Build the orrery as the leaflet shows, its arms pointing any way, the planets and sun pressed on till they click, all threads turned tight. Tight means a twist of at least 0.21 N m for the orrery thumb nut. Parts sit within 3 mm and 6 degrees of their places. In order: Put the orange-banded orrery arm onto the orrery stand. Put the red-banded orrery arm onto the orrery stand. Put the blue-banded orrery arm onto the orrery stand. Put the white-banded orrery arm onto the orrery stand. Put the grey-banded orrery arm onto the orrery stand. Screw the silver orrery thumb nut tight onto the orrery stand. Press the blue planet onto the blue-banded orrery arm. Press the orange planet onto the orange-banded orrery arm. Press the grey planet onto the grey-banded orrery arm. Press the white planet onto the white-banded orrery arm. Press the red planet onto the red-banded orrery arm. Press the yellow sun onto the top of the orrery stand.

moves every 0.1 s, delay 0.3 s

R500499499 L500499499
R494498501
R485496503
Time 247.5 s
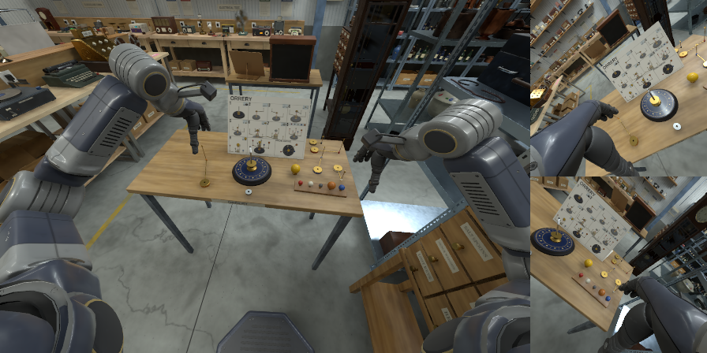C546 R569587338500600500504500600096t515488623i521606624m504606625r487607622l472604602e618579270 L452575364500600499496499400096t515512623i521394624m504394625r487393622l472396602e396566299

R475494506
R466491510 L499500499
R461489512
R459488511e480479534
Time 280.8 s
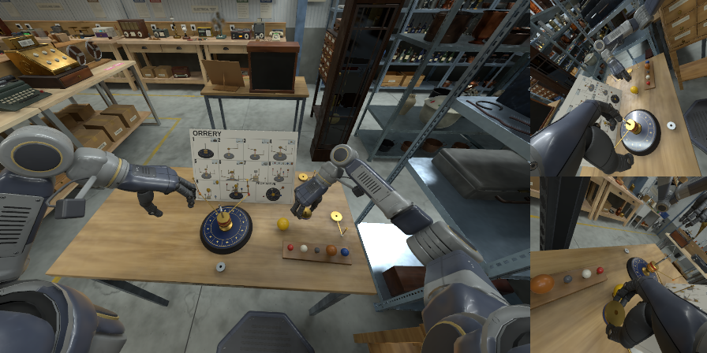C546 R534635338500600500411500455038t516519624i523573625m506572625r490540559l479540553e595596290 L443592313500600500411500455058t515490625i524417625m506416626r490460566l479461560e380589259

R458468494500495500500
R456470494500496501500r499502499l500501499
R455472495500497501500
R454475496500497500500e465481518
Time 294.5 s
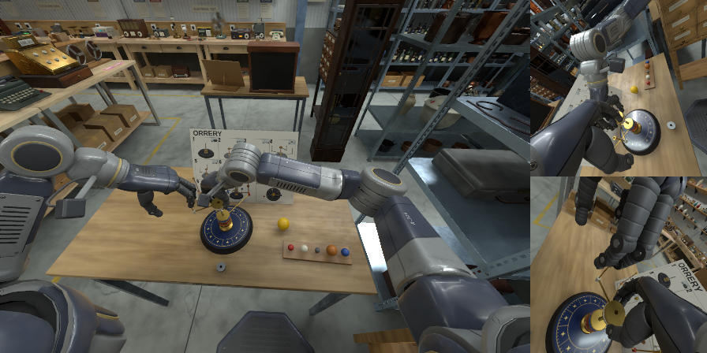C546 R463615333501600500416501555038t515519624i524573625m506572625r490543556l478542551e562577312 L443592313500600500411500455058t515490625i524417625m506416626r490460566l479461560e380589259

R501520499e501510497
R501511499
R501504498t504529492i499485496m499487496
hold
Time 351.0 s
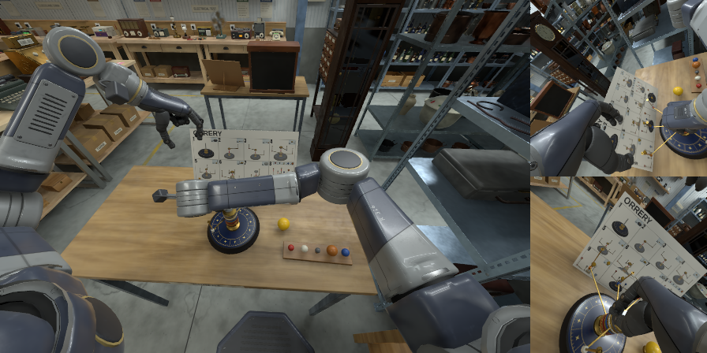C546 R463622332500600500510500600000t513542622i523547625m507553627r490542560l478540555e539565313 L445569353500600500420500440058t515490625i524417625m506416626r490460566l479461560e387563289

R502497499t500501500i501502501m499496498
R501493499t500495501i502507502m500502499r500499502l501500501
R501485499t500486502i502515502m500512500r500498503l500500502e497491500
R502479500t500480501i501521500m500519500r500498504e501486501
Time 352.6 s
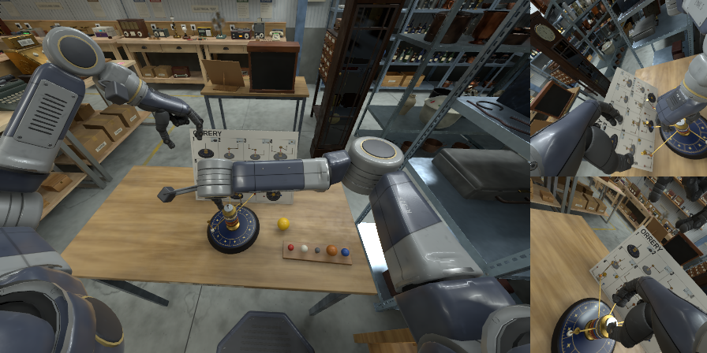C546 R464611332500600500464500593036t514521624i524572626m506572625r490540566l479539559e553559315 L445569353500600500420500440058t515490625i524417625m506416626r490460566l479461560e387563289

R505498500500482501500
R505498500500482500500
R505497499500482500500
R505498499500482500500
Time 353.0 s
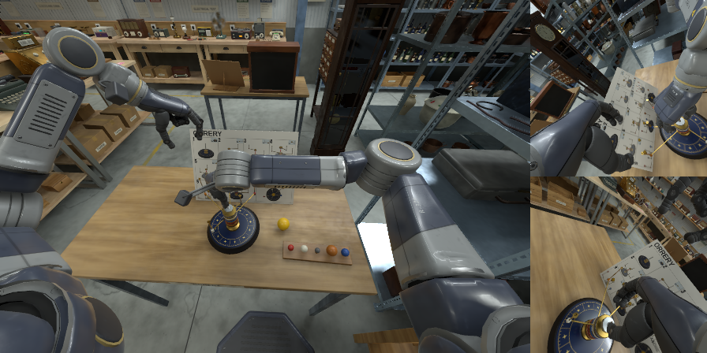C546 R465610332500600500439500579036t514521624i523572626m506572625r490540566l479539559e561560315 L445569353500600500420500439058t515490625i524417625m506416626r490460566l479461560e387563289

R505498499500482500500
R505499499500482500500e509503498
R505499499500482500500
R505499500500482500500
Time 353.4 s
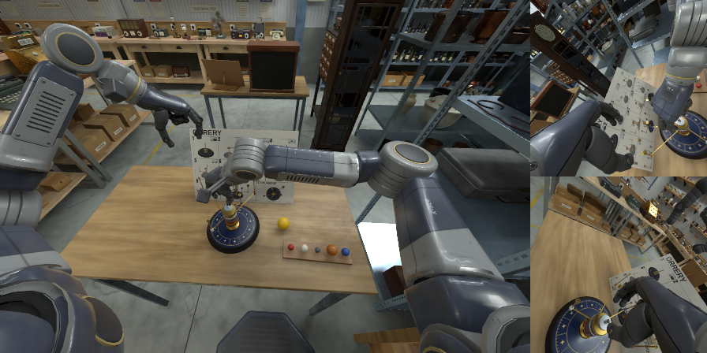C546 R467608333500600500420500560036t514521624i523572626m506572625r490540566l479539559e567561314 L445568353500600500420500440058t515490625i524417625m506416626r490460566l479461560e387562289

R505499499500482500500
R505500499500482500500
R504502499500482500500
R503503499500482500500e498508499
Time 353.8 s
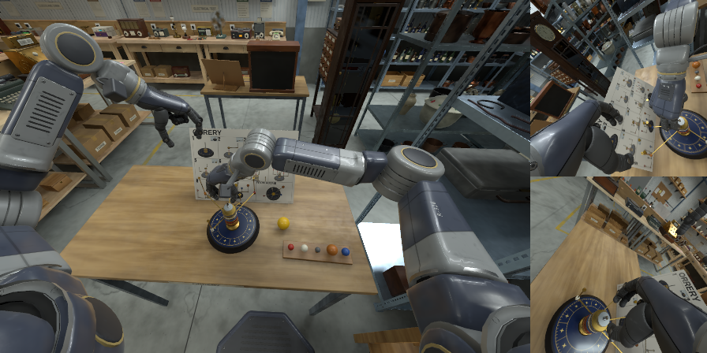C546 R469608333500600500407500536036t514521624i523572626m506572625r490540566l479539559e571564313 L445568353500600500420500440058t515490625i524417625m506416626r490460566l479461560e387562289

R501503499500485500500
R501502499500489500500
R501501498500494500500
hold
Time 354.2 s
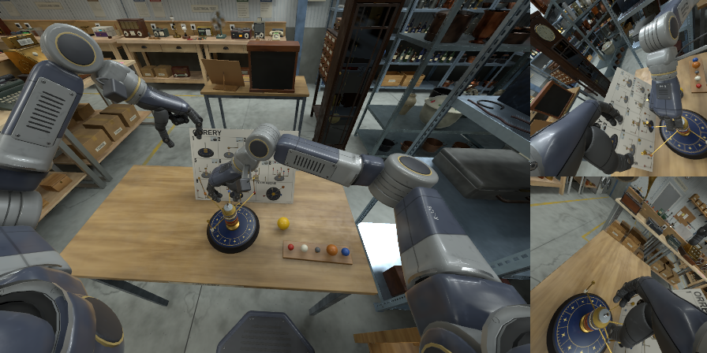C546 R470609333500600500400500509036t514521624i523572626m506572625r490540566l479539559e570568312 L445569353500600500420500440058t515490625i524417625m506416626r490460566l479461560e387562289

hold
R501504499500496500500
R501509499500492500500
R501512498500489500500
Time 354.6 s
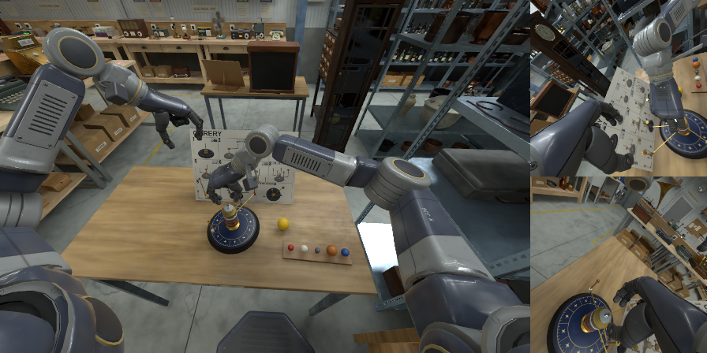C546 R470611333500600500400500499036t514521624i523572626m506572625r490540566l479539559e569570312 L445569353500600500420500439058t515490625i524417625m506416626r490460566l479461560e387563289

R500514498501487500500
R500514498501486501500
R500514498500487501500
R500512498500489500500e490504501
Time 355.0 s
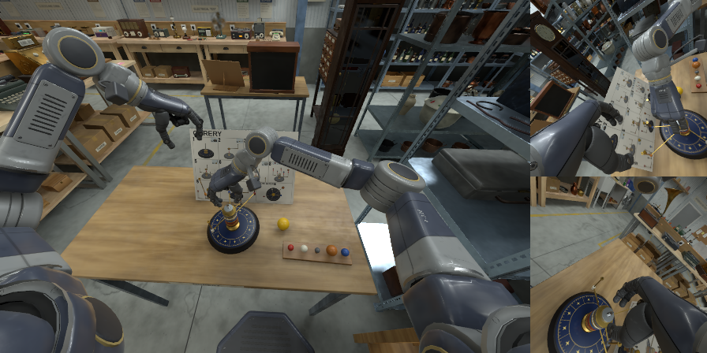C546 R470614333500600500401500488036t514521624i523572626m506572625r490540566l479539559e567573312 L445569353500600500420500440058t515490625i524417625m506416626r490460566l479461560e387563289

R501510498500491500500
R501505498500495500500
hold
hold
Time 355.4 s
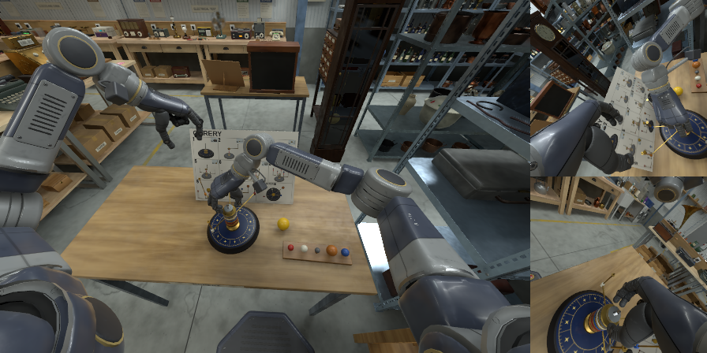C546 R469620332500600500405500469036t514521624i523572626m506572625r490540566l479539559e564577312 L445569353500600500420500440058t515490625i524417625m506416626r490460566l479461560e387563289

hold
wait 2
R501499500
hold
R501499500
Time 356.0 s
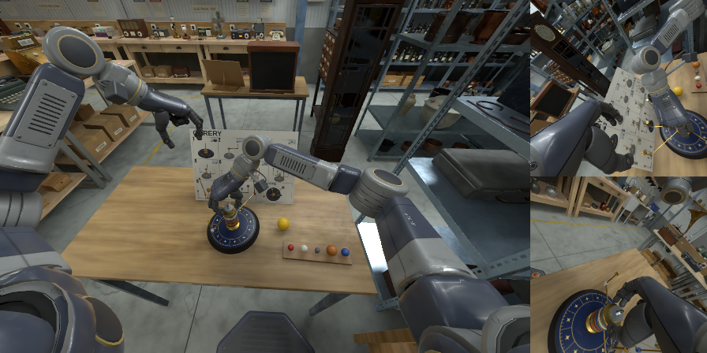C546 R469622332500600500406500465036t514521624i523572626m506572625r490540566l479539559e563577312 L445569353500600500420500440058t515490625i524417625m506416626r490460566l479461560e387563289

hold
hold
R501499498t501503501i500495500m500496500
R501500497t501504501i500494500m500495500
